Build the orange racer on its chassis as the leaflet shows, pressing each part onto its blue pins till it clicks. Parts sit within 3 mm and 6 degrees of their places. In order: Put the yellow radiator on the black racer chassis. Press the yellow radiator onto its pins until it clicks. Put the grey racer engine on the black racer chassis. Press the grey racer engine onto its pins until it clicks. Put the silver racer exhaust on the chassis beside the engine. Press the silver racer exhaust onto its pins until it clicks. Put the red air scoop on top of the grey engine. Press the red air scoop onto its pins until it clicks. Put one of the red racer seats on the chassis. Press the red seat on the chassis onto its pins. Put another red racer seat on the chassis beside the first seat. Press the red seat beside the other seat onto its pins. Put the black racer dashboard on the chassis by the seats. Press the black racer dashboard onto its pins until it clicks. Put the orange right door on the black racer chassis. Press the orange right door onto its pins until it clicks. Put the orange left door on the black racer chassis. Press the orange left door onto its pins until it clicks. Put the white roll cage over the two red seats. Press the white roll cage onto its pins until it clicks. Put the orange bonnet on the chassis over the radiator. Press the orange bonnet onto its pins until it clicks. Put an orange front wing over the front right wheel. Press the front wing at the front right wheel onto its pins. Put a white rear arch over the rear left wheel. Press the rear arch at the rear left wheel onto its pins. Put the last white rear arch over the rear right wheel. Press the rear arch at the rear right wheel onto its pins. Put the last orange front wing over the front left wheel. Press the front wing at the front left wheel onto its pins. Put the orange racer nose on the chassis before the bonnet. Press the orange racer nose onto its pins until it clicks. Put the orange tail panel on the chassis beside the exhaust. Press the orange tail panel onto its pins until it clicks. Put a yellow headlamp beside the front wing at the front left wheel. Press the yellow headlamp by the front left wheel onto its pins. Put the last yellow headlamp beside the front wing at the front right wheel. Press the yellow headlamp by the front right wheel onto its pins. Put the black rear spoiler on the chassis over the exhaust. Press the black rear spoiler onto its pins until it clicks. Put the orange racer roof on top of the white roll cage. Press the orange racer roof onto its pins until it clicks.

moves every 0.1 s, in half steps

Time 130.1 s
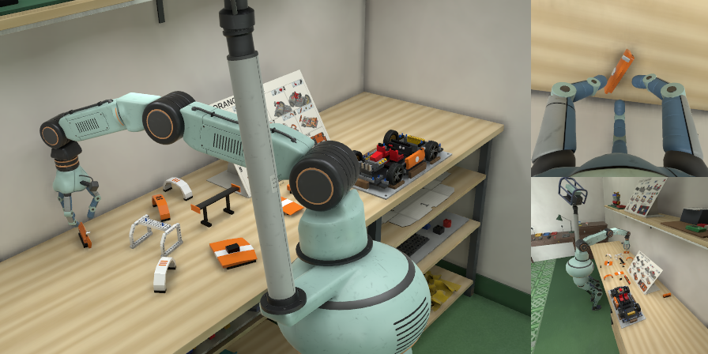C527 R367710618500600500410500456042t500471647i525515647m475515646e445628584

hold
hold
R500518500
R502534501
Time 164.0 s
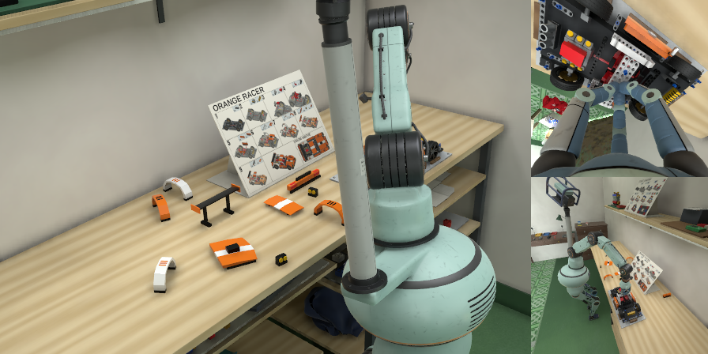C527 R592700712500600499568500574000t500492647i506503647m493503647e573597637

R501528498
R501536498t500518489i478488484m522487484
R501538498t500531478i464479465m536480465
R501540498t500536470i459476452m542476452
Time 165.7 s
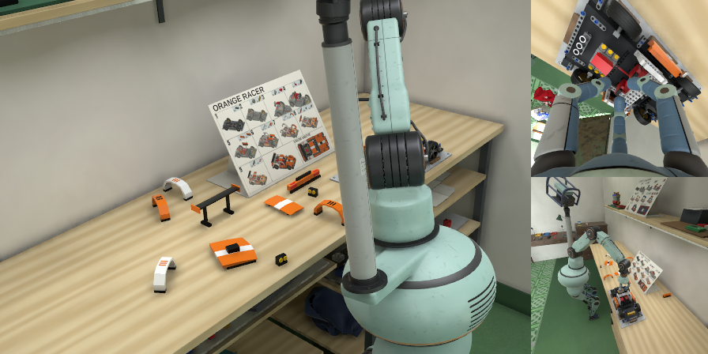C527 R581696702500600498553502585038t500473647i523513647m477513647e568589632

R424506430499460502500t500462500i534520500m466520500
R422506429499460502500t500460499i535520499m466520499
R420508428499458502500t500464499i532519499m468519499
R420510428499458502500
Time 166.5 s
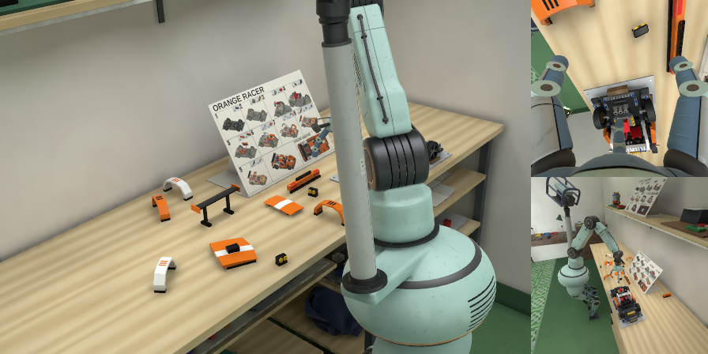C527 R546700671499600498492502600142t500417646i571541646m429541647e551574614

R420508428499460502500
R422510429499458502500
R422510429499458504500
R422508429499458504500
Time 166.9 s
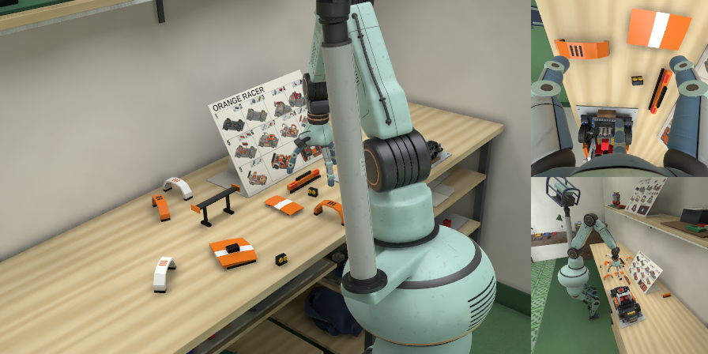C527 R531702658499600498465502594142t500418646i571541646m429541647e544570606

R424508430499456502500
R426508430499454502500
R430510431499454504500
R432510432499452504500
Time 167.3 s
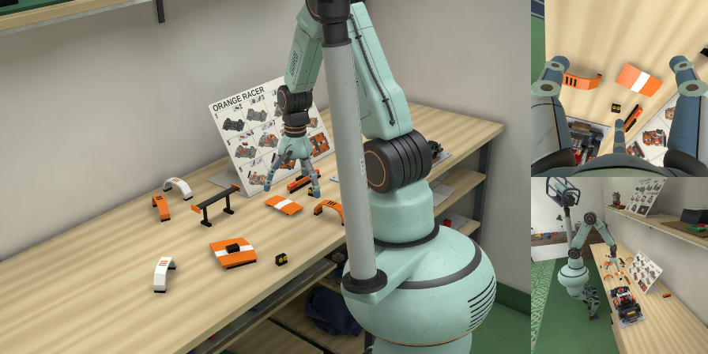C527 R512704640498600497432501573142t500418646i571541646m429541647e538568600

R432510430499450502500
R434510430499450502500
R436510431499448504500
R438510431499448504500
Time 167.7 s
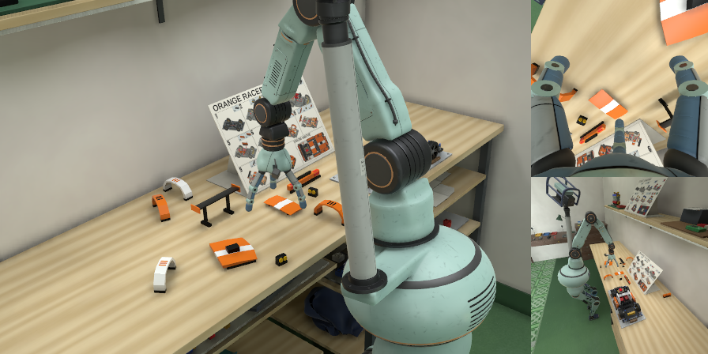C527 R499706626498600497411500545142t500418646i571541646m429541647e531568595

R438510431501448504500
R436512429501448504500
R434512430499448504500
R436510431499448502500
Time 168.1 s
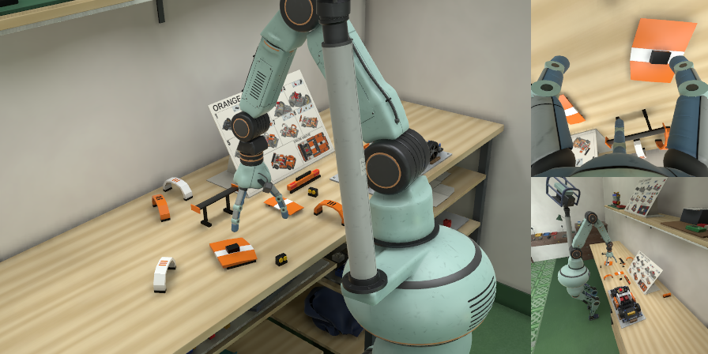C527 R483708609498600497400498502142t500418646i571541646m429541647e524570590

R438510431501450502500
R441510434501452504500
R445512442499456504500
R462520458499468502500
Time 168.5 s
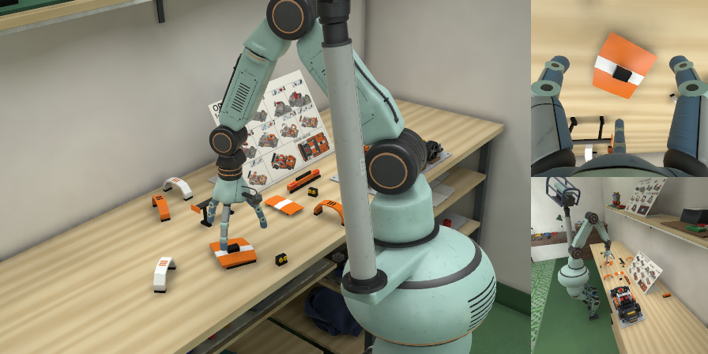C527 R472711596497600497405496470142t500418646i571541646m429541647e517573584

R480528476500482500500
R492520490
hold
R500500500499500502500
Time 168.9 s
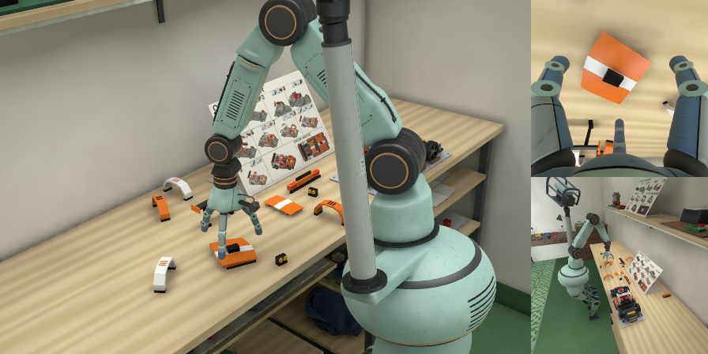C527 R469714593497600497407496462142t500418646i571541646m429541647e512575584

hold
hold
R499522504
R498546506502500499500t500506500i494497500m505497500
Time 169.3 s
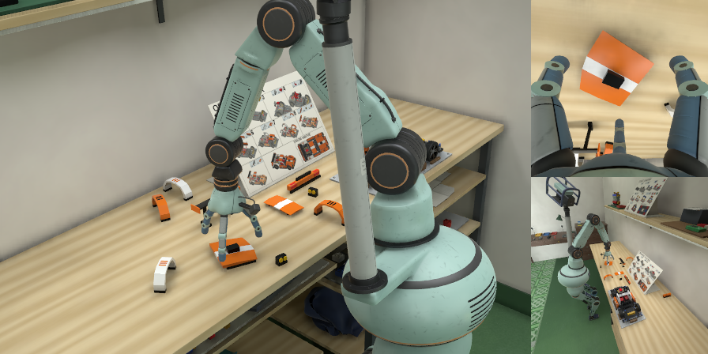C527 R469718594497600497407496462142t500419646i571541646m429541647e511576585

R499552504t500513500i489494500m510494500
R500544500i490494500m510494500
R500526500t500501501i498499501m502499501
R500508500t500499501i497498502m503499502
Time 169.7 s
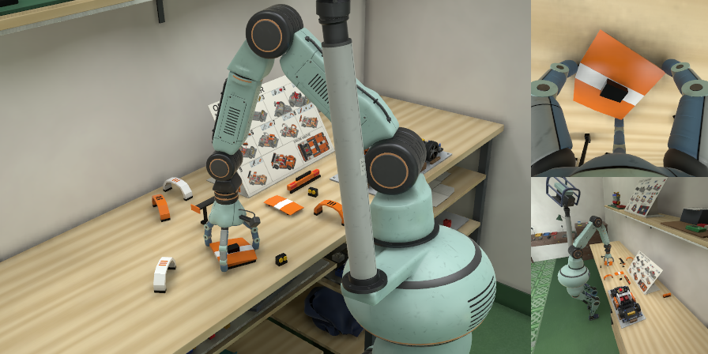C527 R469726594497600498407497462129t500428647i563536647m436536647e505583587

Rt500502501i495498502m505498502
hold
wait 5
R500498500
R500480500
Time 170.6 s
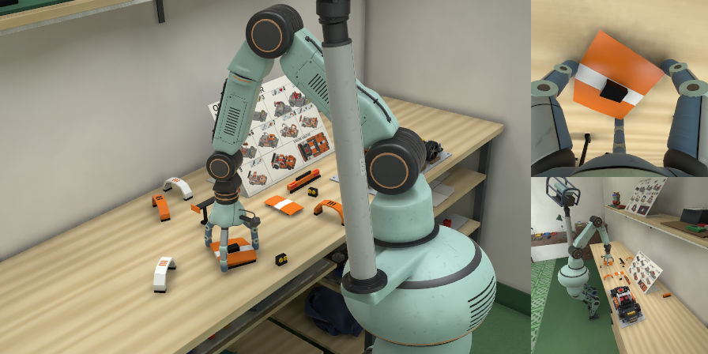C527 R469725594497600498407497462126t500430647i562535648m437535648e505582587

R500462500
R500458500
R500462500
R500476500
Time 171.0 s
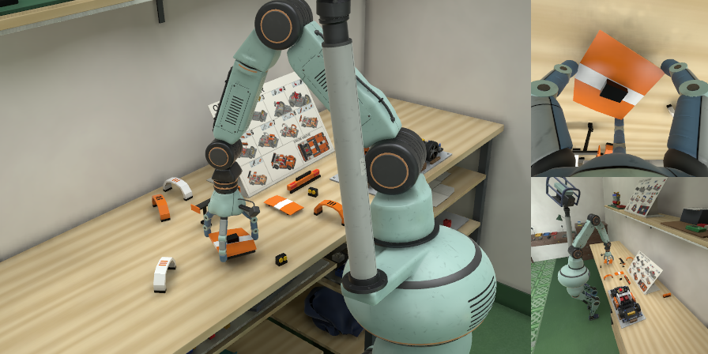C527 R469717594497600498407497462126t500430647i562535648m437535648e511577585

hold
hold
hold
B500498500
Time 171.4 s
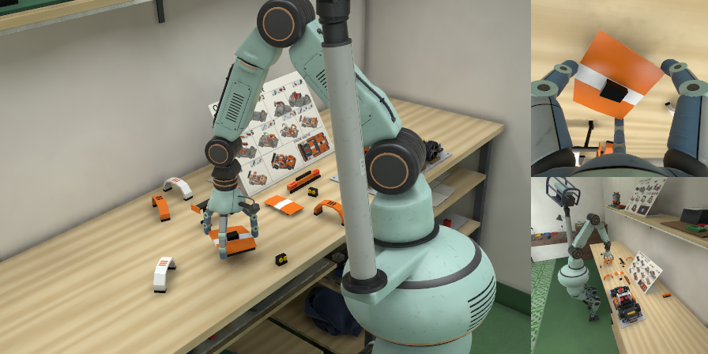C527 R469716594497600498407497462126t500430647i562535648m437535648e511576584

B500492500
B501483500
B501476500
B501472499
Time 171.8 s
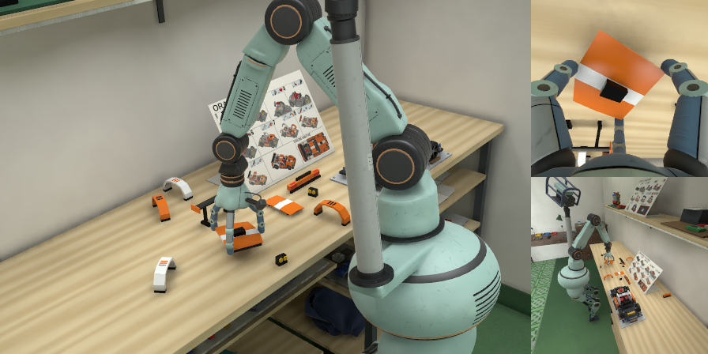C527 R474716600497600498407497462126t500430647i562535648m437535648e515576589

B501473499
B501477500
B500485500
B500494500
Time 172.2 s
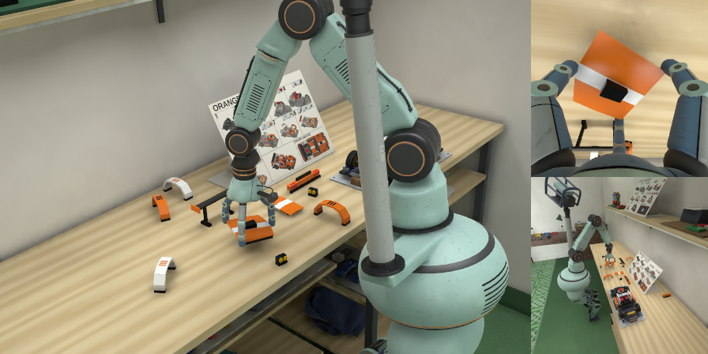C527 R480716607497600498407496462126t500430647i562535648m437535648e522576597

hold
hold
hold
hold
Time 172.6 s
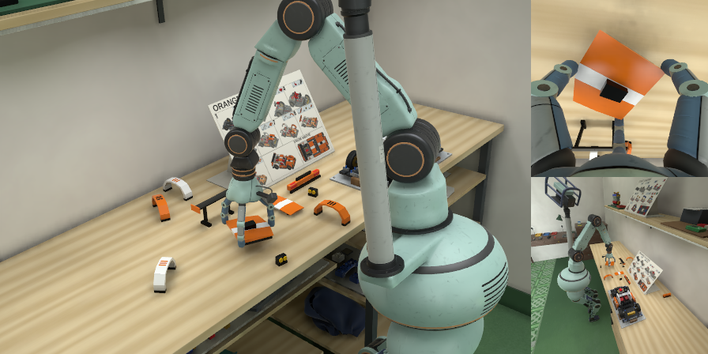C527 R480716607497600498407497462126t500430647i562535648m437535648e522576597

hold
Rm505499500
hold
Ri495499501
hold
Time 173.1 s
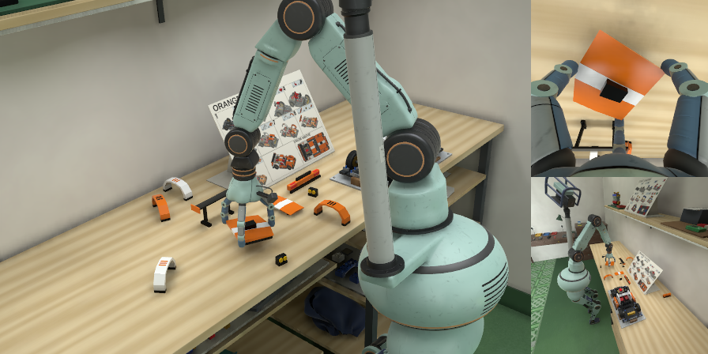C527 R480716607497600498407497462126t500430647i562535648m438536647e522576597

R501498502
R511486513500498500500
R524472527
R544464551500496500500
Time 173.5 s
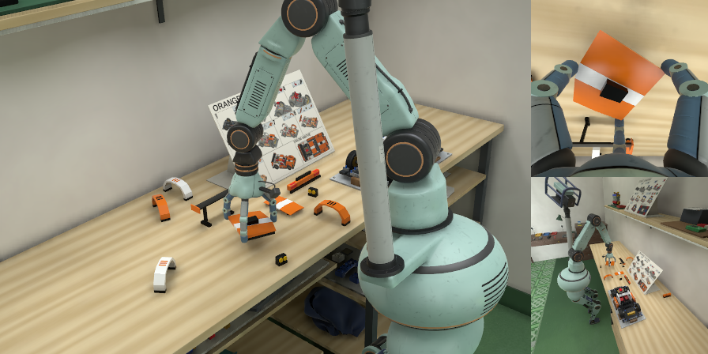C527 R483713610497600498408497461126t500430647i562535648m438536647e525574598

R561464573500492500500
R571464583500490500500
R574462586501492498500
R575462589501492498500
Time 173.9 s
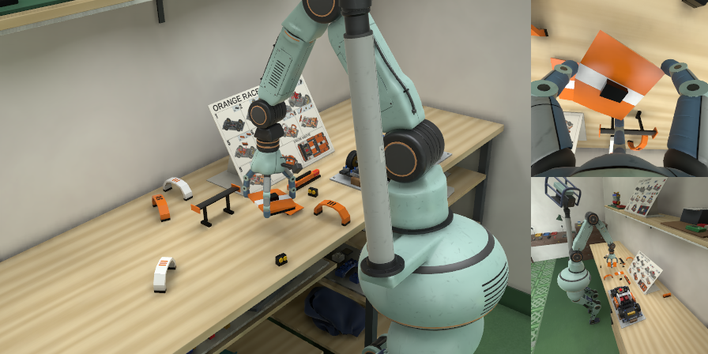C527 R497705627497600497410496456126t500430647i562535648m438536647e538568602

R575464589501490498500
R575462591501490498500m505498502
R575462589501492498500
R578466588501492498500
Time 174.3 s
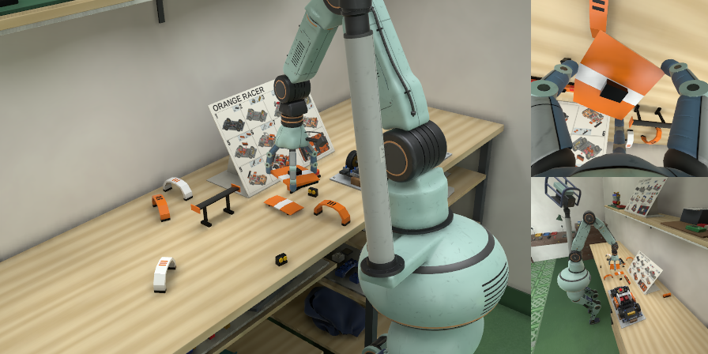C527 R514696647497600497414495450126t500430647i562535648m437536647e548565605

R580472588501492498500
R582476589501492498500
R585482585501492498500
R587486584501492498500
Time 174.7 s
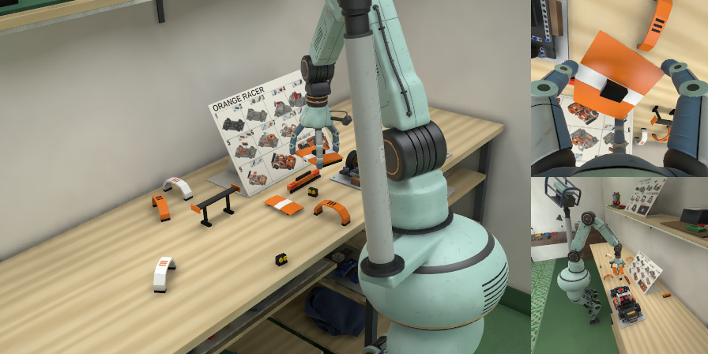C527 R532691665497600496417495444126t500430647i562535648m437535648e555565611

R589490584501492498500
R591494583501492498500
R592498581501494498500
R594502580501494498500
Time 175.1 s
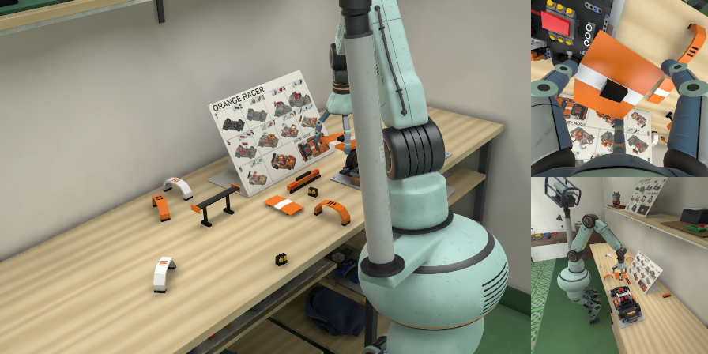C527 R549689681497600495420495440126t500430647i562535648m437535648e561569620

R594502580500494500500
R592502579500494500500m506499501
R594500580502494499500
R593500577502494499500
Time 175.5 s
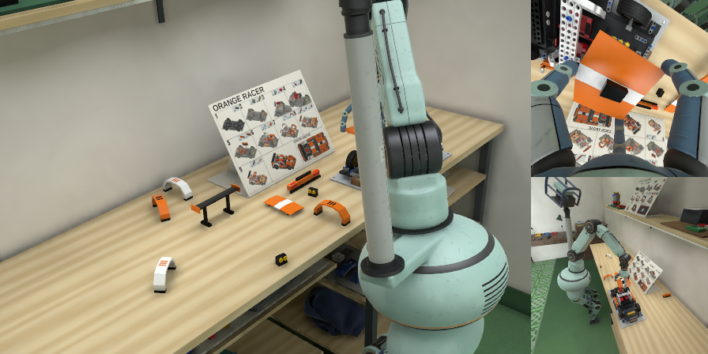C527 R573690701497600495423494436126t500430647i562535648m438536648e569577632

R593502577501492498500
R592502579501494498500
R592502579500494500500m505498501
R591508577500494500500
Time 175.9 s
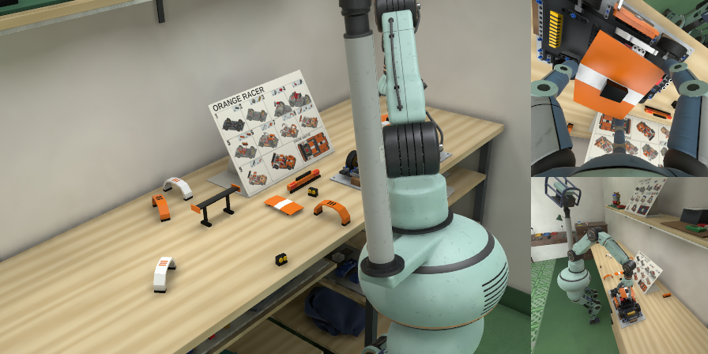C527 R591690716497600495426494432126t500430647i562535648m438536648e580589644

R588518574502492499500
R569542558502492499500
R547564540500494500500
R525566523500494500500
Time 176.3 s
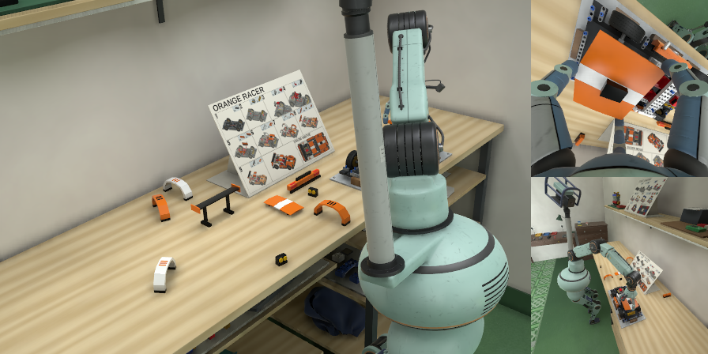C527 R609698730497600494431493428126t500430647i562535648m438535648e590606655

R508556508
R499532502502498499500
hold
hold
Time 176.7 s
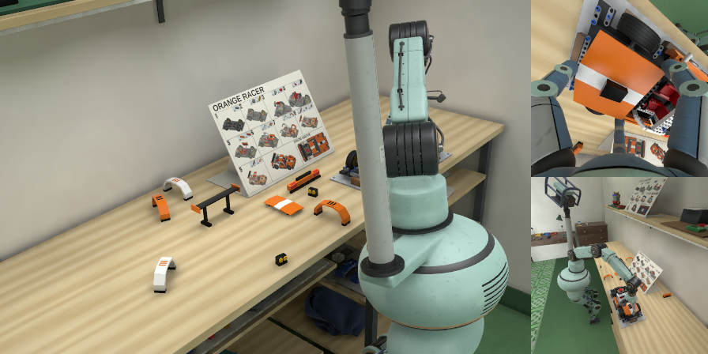C527 R610706732498600494432494426126t500430647i562535648m438535648e591611657

R500500500
hold
R499506498502500501500
R497512497504500501500m506499501
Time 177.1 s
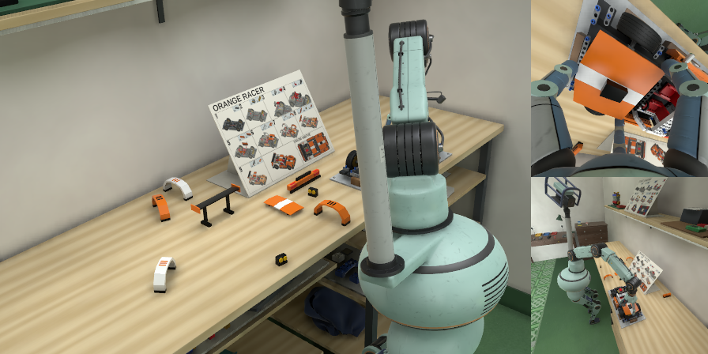C527 R610707731497600495432495426126t500430647i562535648m438535648e591611657

R499516498
R500514500
R500508500
hold
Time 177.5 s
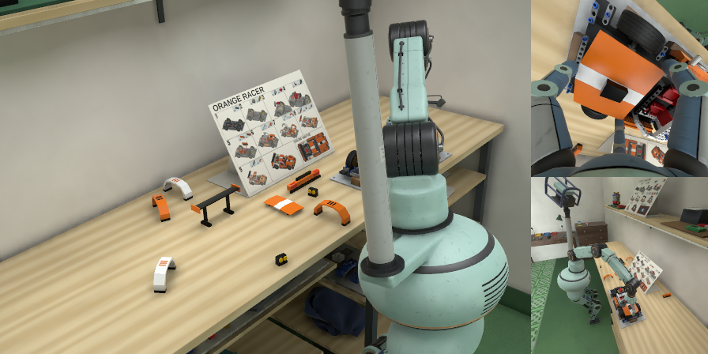C527 R610710731497600496432495426126t500430647i562535648m438536647e591611657

hold
Rt500501500i497500500m503499500
R500502500t500501500i499500500m501500500
Rt500498500i502501500m498501500
Rt500495500i503502500m497502500
hold
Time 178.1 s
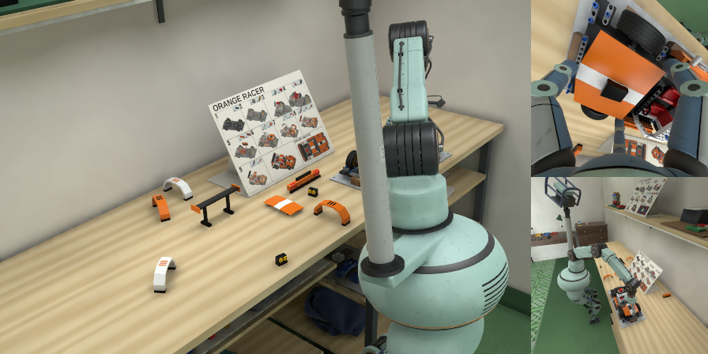C527 R610710731497600496432495426131t500428647i564537647m436537647e591611657

Rt500496500
Rt500497500i501501500m499501500
hold
Ri501501500
Rm499500500
hold
Rt500500499
hold
R500492500
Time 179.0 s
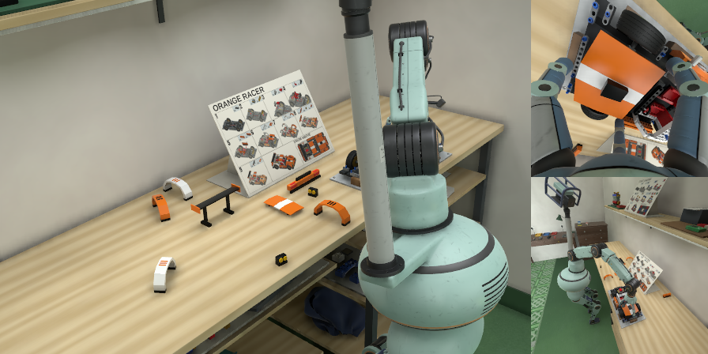C527 R610710731497600496432495426139t500423647i567539647m433539647e591611657

R500480500
R500476500
R500484500
Rt500511500i491495500m509495500
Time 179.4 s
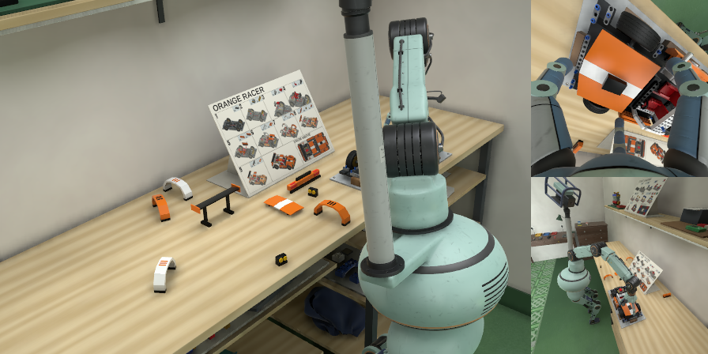C527 R610706731497600496432495426139t500423646i567539647m433539647e590609656

R502500501499502502500t500512500i490494500m510495500
Rt500511500i491495499m509495499
R502500501t500506500i491495499m509495499
Rt500504500i491495500m510494500
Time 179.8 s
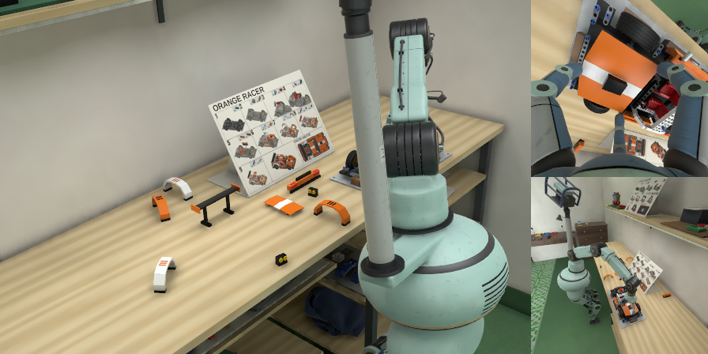C527 R610706731496600496432495427112t500436647i555532647m445532646e591609656

R501500502t500504500i491495500m510494500
R501500502499500502500t500506500i495497500m505497500
R502498501t500507500i496498500m503498500
R502498501t500500501i495497500m505497500
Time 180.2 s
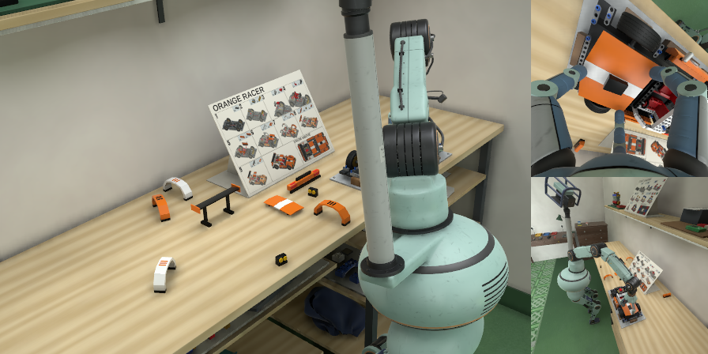C527 R610706732496600496432494427095t500443647i547527647m453527646e591610656

Rt500513500i478487497m522487497
R502500501499500502500t500503500i500499500m500500501
Ri501501500m498501500
R502500501i511506501m489506501
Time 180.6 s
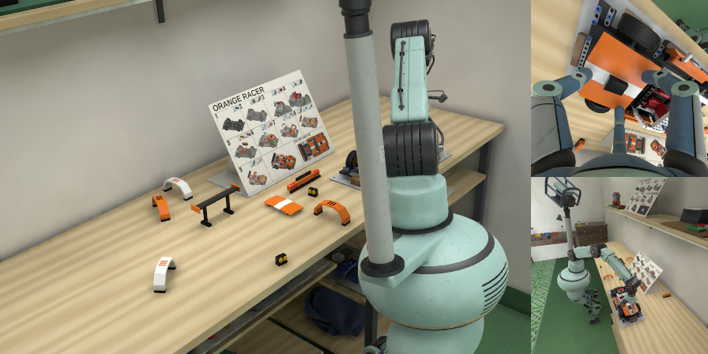C527 R611706732495600495432493427080t500448647i540523646m460523647e592611657

Rt500499500
hold
hold
hold
R500504500
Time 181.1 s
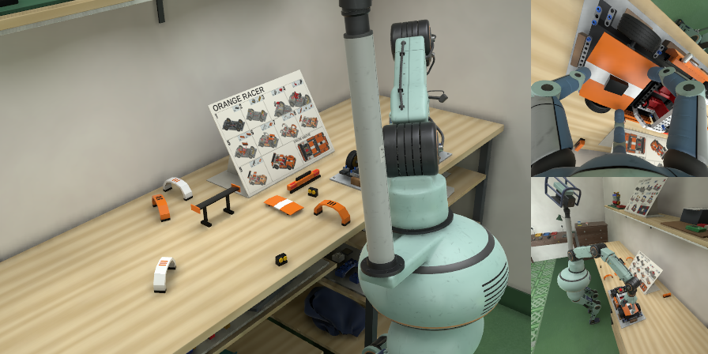C527 R611706732495600495432493427089t500447647i546526647m454526647e592611657

R498514501500498500500
R498522501
R500522500499500502500
R500526500
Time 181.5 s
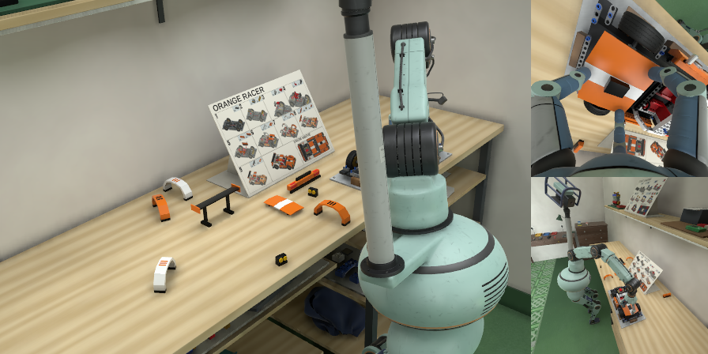C527 R611707732495600495433493426090t500447647i546526646m455526647e592612657

R500534500
R498538499m499500500
R499542498
R499544498i499500502
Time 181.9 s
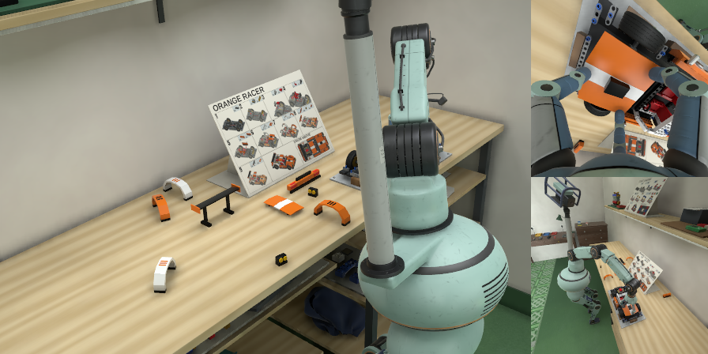C527 R611708732494600496433493427090t500447647i546527645m454527646e592613658

hold
R499544498i499500503m499500502
R499546498
hold
hold
